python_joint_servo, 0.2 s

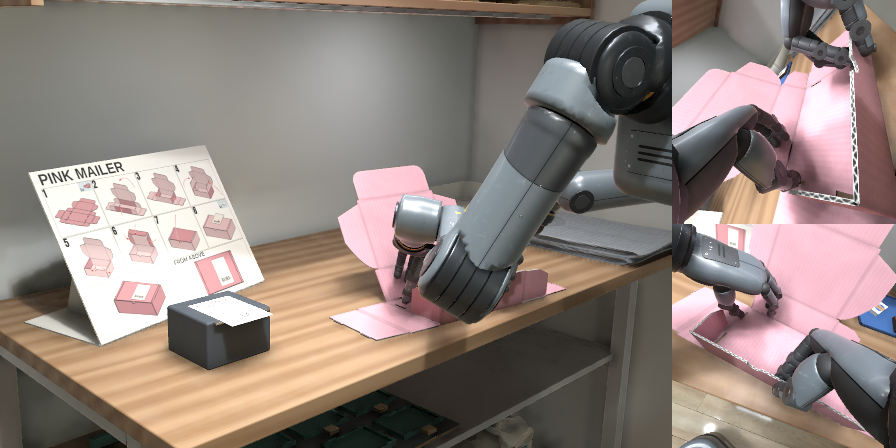R joints 37 40 -67 108 35 -59 71, 486 12 847, -29 26 -92, 95 22 -23, 0, tips 17 32 122, 23 45 123, 6 47 123, -13 47 120. L joints 5 31 -31 104 21 -40 -7, 570 146 835, 32 3 -95, -71 67 -22, 48, tips 17 -15 124, 26 -79 125, 6 -79 124, -15 -78 121. Torso joints 716. Base. Camera -636 923 1292, 87 -44 -23, -45 -89 1
right.servo_j([0.649, 0.706, -1.178, 1.893, 0.608, -1.023, 1.238])
right.gripper.move(0.000)
right.move_thumb(0.017, 0.032, 0.122)
right.move_index(0.023, 0.045, 0.123)
right.move_middle(0.006, 0.047, 0.123)
right.move_ring(-0.013, 0.047, 0.120)
left.servo_j([0.096, 0.548, -0.548, 1.821, 0.368, -0.705, -0.118])
left.gripper.move(0.048)
left.move_thumb(0.017, -0.015, 0.124)
left.move_index(0.026, -0.079, 0.125)
left.move_middle(0.006, -0.079, 0.124)
left.move_ring(-0.015, -0.078, 0.121)
torso.move(0.716)
base.move(0.000, 0.000, 0.000)

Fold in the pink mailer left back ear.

right.servo_j([0.643, 0.695, -1.193, 1.872, 0.603, -1.020, 1.235])
right.move_thumb(0.020, 0.060, 0.111)
right.move_index(0.022, 0.030, 0.115)
right.move_middle(0.006, 0.040, 0.119)
right.move_ring(-0.013, 0.046, 0.119)
left.servo_j([0.060, 0.642, -0.501, 1.901, 0.470, -0.720, -0.126])
left.move_ring(-0.015, -0.080, 0.120)
